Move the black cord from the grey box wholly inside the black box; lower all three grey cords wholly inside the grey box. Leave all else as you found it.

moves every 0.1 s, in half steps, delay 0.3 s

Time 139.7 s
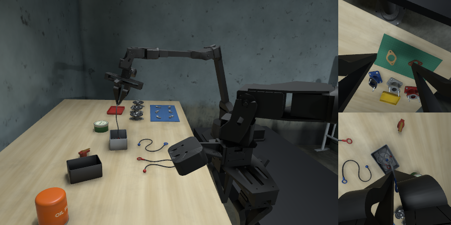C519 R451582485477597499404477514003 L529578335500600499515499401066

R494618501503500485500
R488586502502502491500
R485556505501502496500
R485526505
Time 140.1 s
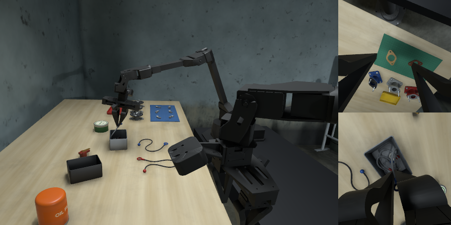C519 R451605485487599502402487513003 L529578335499600499515499401066

R485506505
hold
hold
hold
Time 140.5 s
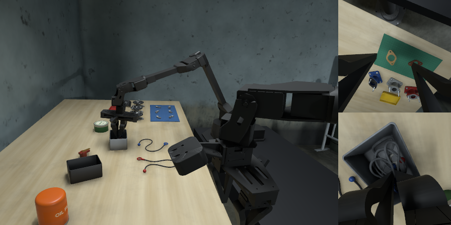C519 R450614485491600503401491513003 L529578335499600499515499401066

R488484502499502504510
hold
R488484502
hold
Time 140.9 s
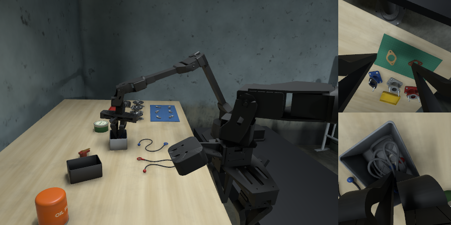C519 R450614485491600503401491513008 L529578335499600499515499401066

R490478502
R489452504498502509500
R487424507496502513500
R488398510495502515500
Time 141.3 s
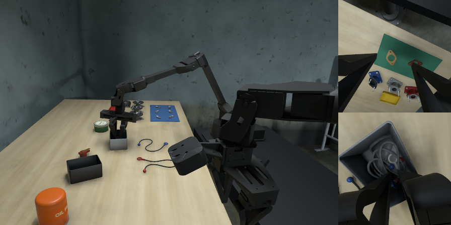C519 R450613485491600503401491513013 L529578335499600499515499401066

R486380511495502519500
R487396508
hold
hold
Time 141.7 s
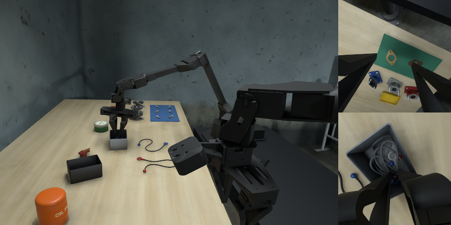C519 R450607486490599502402489514013 L529578335499600499515499401066

hold
R498430502497500507537
R509404504498500502500
R520374506500500498500
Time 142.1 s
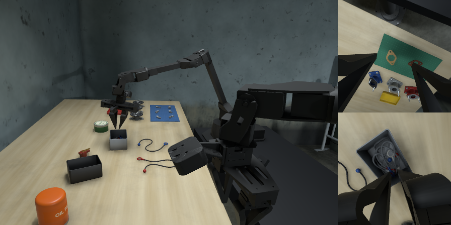C519 R450603487488599502402488515013 L529578335499600499515499401066

R526360509501500496500
R524370508500500498500
R518392507500500500500
R509420504
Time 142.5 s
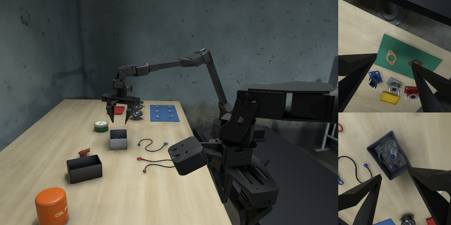C519 R453592488494600504401493514050 L529578335499600499515499401066

hold
hold
hold
hold
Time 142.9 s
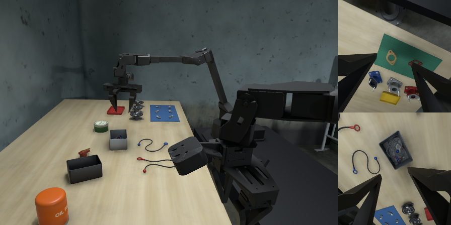C519 R456584488498600505401497514050 L529578335499600499515499401066

hold
hold
hold
hold
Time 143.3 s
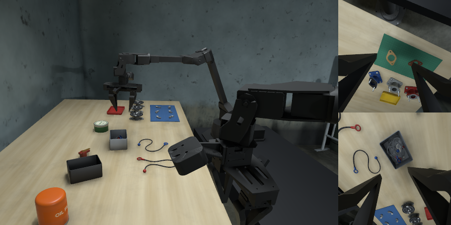C519 R456583488498600505401497514050 L529578335499600499515499401066

hold
hold
hold
hold
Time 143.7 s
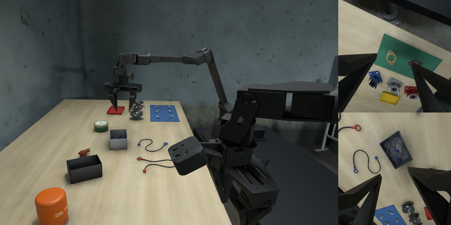C519 R456583488498600505401497514050 L529578335499600499515499401066

done
